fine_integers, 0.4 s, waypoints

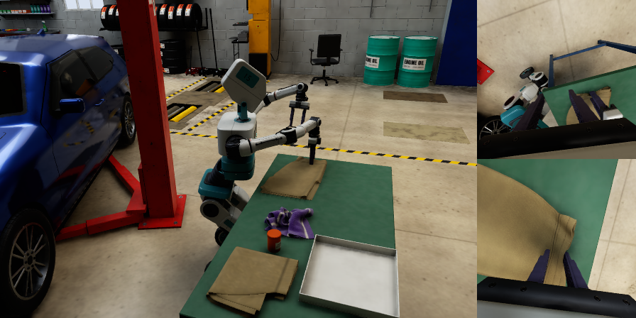R 495 101 16, -1 -7 -100, 23 97 -7, 35. L 396 332 170, -13 -35 -93, 93 -36 0, 64. Base. Camera 301 -2025 1022, -12 90 -42, 99 12 -3
49500,10129,1566,-3571,-31131,1116,3520,39559,33159,16967,23786,16400,-4591,6357,0,0,0

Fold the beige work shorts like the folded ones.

49284,9219,1316,-3555,-31106,1030,1630,39598,33175,16937,23805,16396,-4617,6357,-2,-3,0
